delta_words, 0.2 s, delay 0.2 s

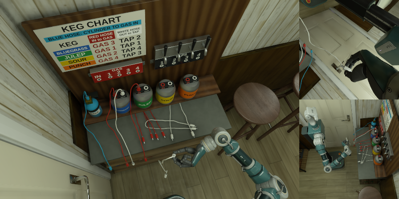R 120 969 165, -96 23 14, -6 32 -95, 10, tips 15 34 124, 24 58 125, 7 59 125, -10 43 56, -22 42 51. Base. Camera 2057, 0 91 42, 100 0 0

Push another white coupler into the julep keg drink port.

R up 1 near 1 tipaway 0 close 10t502524490i497488495m498486493r500500500l500500500 B537484522
